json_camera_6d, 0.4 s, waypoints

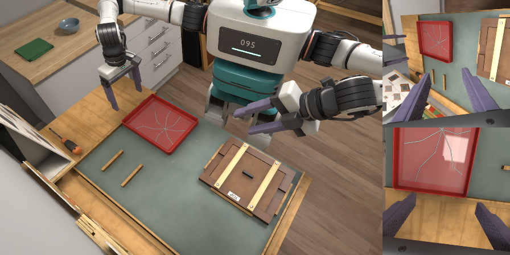R -239 -113 915, 0 61 79, -59 64 -49, 110. L 148 -15 658, -62 17 77, 65 66 38, 58. Base. Camera 798, -2 -59 -81
{"right": {"position": [-0.239, -0.113, 0.915], "rotation": [0.804, 0.470, -0.365, -0.595, 0.636, -0.492], "gripper": 0.110}, "left": {"position": [0.148, -0.015, 0.658], "rotation": [0.439, -0.733, 0.520, 0.652, 0.658, 0.376], "gripper": 0.058}, "base": [0.000, 0.000, 0.000]}

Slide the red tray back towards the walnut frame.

{"right": {"position": [-0.199, -0.130, 0.920], "rotation": [0.806, 0.466, -0.363, -0.591, 0.660, -0.464], "gripper": 0.110}, "left": {"position": [0.148, -0.015, 0.658], "rotation": [0.439, -0.732, 0.521, 0.652, 0.658, 0.376], "gripper": 0.058}, "base": [0.000, 0.000, 0.000]}
